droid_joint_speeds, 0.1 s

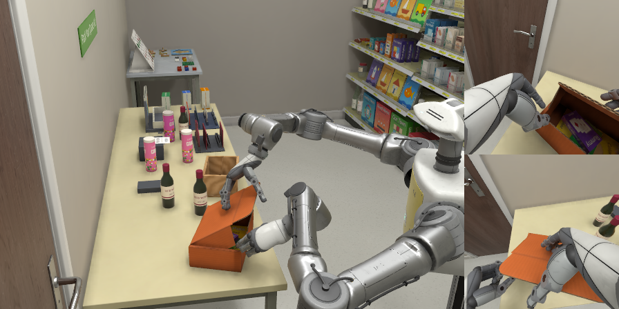R joints 89 41 -59 85 -93 71 -100, 625 76 184, -27 55 -79, 95 0 -32, 104, tips 9 -10 133, 25 112 135, 7 112 135, -11 113 131. L joints 64 60 -48 132 -147 101 -39, 605 175 103, 63 -39 -67, -56 -83 -3, 6, tips 16 -34 134, 17 -66 136, 7 -47 79, -11 -43 71. Torso joints 541. Base. Camera 373 1322 907, 21 -89 -41, -98 -22 -1

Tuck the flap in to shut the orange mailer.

[-0.01, 0.00, 0.00, 0.00, 0.00, 0.00, -0.01, 0.00, 0.000, 0.000, 0.000, 0.000, 0.000, 0.000, 0.000, 0.000, 0.000, 0.000, 0.000, 0.000, -0.15, 0.56, 0.20, -0.09, 0.36, -0.59, -0.26, 0.94, 0.000, 0.000, 0.000, -0.004, -0.012, -0.001, 0.000, 0.000, 0.000, 0.000, 0.000, 0.000, 0.000, 0.000, 0.000, 0.00]
